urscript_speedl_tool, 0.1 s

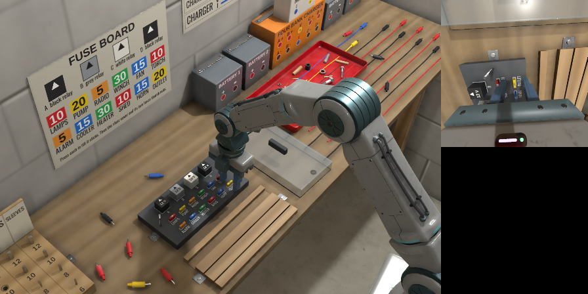R 37 1111 943, -1 100 0, 75 0 -66, 36. Base. Camera 1150, 1 72 69, 100 -1 0

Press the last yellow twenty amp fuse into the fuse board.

speedl(in_tool([0.000, 0.000, -0.032, 0.00, 0.00, 0.00]), a=5)
rq_move(169)
set_base([0.000, 0.000, 0.00])
